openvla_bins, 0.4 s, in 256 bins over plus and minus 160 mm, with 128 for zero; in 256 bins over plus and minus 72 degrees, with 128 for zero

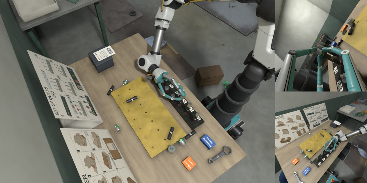R 220 25 946, 60 66 -45, 7 52 85, 20, tips 0 -22 201, 14 2 199, -14 2 198. Base. Camera 946, -4 -49 -87

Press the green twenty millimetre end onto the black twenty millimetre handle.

128 128 129 128 128 128 6 128 130 127 130 125 128 127 124 128 128 128 128
